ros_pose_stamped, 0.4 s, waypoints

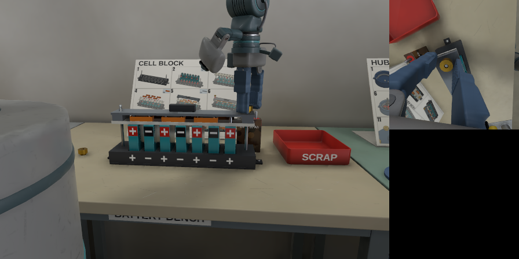R 394 -484 950, 0 0 -100, -64 77 0, 37. Base. Camera -311 -275 1079, 96 -11 -25, -12 -99 -1
pose: {position: {x: 0.3939, y: -0.4839, z: 0.9500}, orientation: {x: -0.337, y: 0.941, z: -0.001, w: 0.002}}
gripper: {position: 0.0369}
base: {forward: 0.0000, left: 0.0000, turn_left: 0.000}

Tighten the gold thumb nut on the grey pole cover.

pose: {position: {x: 0.3899, y: -0.4957, z: 0.9500}, orientation: {x: -0.696, y: 0.718, z: 0.002, w: 0.003}}
base: {forward: 0.0001, left: -0.0001, turn_left: 0.000}
